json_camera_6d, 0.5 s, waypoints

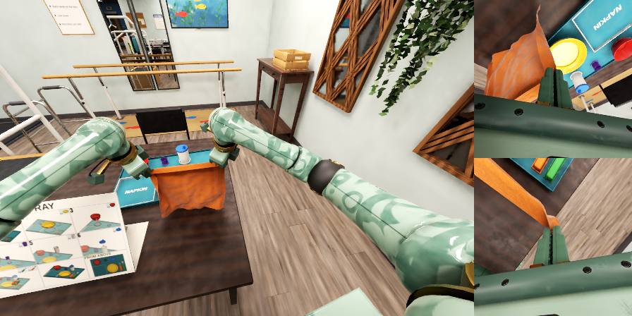R -48 20 581, -9 51 85, 46 -74 49, 2. L -312 52 542, -3 49 87, -74 -60 30, 2. Base. Head -18 40. Camera 678, 0 -77 -64
{"right": {"position": [-0.048, 0.020, 0.581], "rotation": [-0.884, -0.437, 0.164, 0.457, -0.741, 0.492], "gripper": 0.002}, "left": {"position": [-0.312, 0.052, 0.542], "rotation": [-0.671, 0.636, -0.382, -0.741, -0.599, 0.305], "gripper": 0.002}, "base": [0.000, 0.000, 0.000], "head": [-0.318, 0.698]}

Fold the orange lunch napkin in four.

{"right": {"position": [-0.027, 0.115, 0.577], "rotation": [-0.886, -0.393, 0.246, 0.462, -0.701, 0.543], "gripper": 0.004}, "left": {"position": [-0.308, 0.149, 0.534], "rotation": [-0.655, 0.593, -0.468, -0.754, -0.554, 0.353], "gripper": 0.000}, "base": [0.000, 0.000, 0.000], "head": [-0.317, 0.698]}
